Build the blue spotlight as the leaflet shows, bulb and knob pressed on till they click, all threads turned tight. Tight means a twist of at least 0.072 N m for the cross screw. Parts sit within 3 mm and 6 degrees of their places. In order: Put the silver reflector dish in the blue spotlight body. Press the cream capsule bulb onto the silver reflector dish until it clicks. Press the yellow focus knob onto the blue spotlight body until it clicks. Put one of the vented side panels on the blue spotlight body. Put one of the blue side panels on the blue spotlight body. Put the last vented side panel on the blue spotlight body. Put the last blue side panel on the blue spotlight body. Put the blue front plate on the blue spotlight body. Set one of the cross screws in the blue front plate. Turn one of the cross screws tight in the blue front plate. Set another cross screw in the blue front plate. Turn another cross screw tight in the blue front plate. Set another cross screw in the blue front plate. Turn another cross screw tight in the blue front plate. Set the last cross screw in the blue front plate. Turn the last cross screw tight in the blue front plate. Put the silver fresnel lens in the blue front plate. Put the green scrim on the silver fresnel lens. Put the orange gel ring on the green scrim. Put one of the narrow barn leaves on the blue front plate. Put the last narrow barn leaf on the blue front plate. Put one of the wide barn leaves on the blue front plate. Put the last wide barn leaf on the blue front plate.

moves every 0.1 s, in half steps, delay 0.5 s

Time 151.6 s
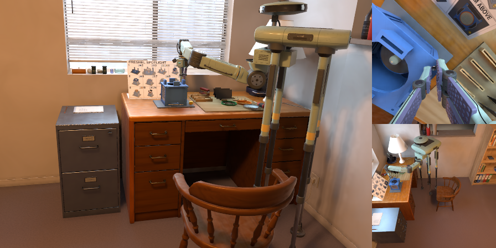C517 R498596830500600500563500578008e521549743

R496500502500616500500
R499500503500614500500
R500500504500618500500e503490505
R500500504497616499500
R500500504498614501500
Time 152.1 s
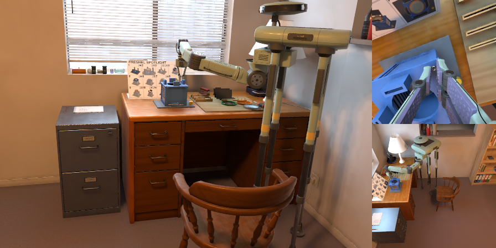C517 R497596829500600500598500480008e520552743

R503500505500614500500
R503502505499616498500
R504502504499614498500
R506502504500616500500
R506502504500610500500
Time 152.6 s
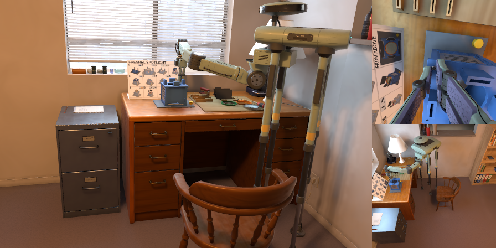C517 R496596831500600500527500404008e520552745

R505502502499566498500
hold
hold
hold
R500500500500500500500
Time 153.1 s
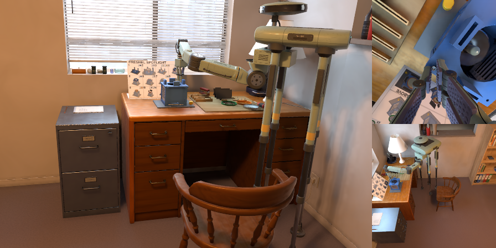C517 R496596832499600500427500432008e520554747

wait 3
R500500500500500500510
R500500500500500500507
hold
hold
R500500500500480500500
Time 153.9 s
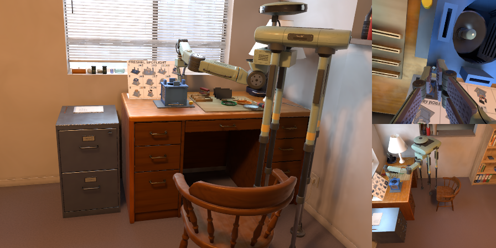C517 R497596832500600500410500456008e520555747

R498500496500436500500
R496498496500400500500
R496498496500386500500
R497500495500384500500
R499502494500384500500
